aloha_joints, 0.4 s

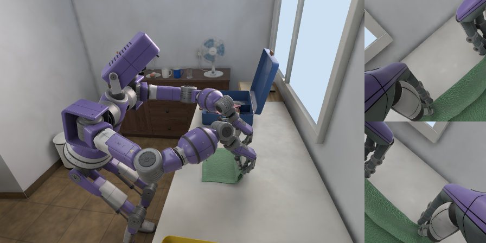R joints 108 26 -68 75 54 -71 35, 682 -93 67, -4 0 -100, 98 18 -4, 0, tips 15 38 124, 21 52 126, 4 51 126, -13 47 122. L joints 111 24 -73 74 54 -71 41, 679 68 66, -4 0 -100, -99 15 4, 0, tips 16 -36 125, 21 -51 126, 6 -51 125, -13 -47 122. Torso joints 341. Base. Camera 631 -801 690, -24 84 -49, 97 23 -7
[1.929, 0.415, -1.283, 1.294, 0.951, -1.238, 0.724, 0.00, 0.016, -0.036, 0.125, 0.021, -0.051, 0.126, 0.006, -0.051, 0.125, -0.013, -0.047, 0.122, 1.879, 0.457, -1.191, 1.301, 0.939, -1.246, 0.619, 0.00, 0.015, 0.038, 0.124, 0.021, 0.052, 0.126, 0.004, 0.051, 0.126, -0.013, 0.047, 0.122, 0.341, 0.000, 0.000, 0.000]

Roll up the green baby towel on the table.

[1.933, 0.367, -1.281, 1.185, 0.980, -1.236, 0.671, 0.00, 0.020, -0.074, 0.105, 0.018, -0.027, 0.114, 0.005, -0.040, 0.119, -0.013, -0.047, 0.122, 1.889, 0.410, -1.191, 1.191, 0.971, -1.244, 0.557, 0.00, 0.020, 0.074, 0.105, 0.019, 0.030, 0.115, 0.005, 0.039, 0.119, -0.013, 0.047, 0.122, 0.341, 0.000, 0.000, 0.000]
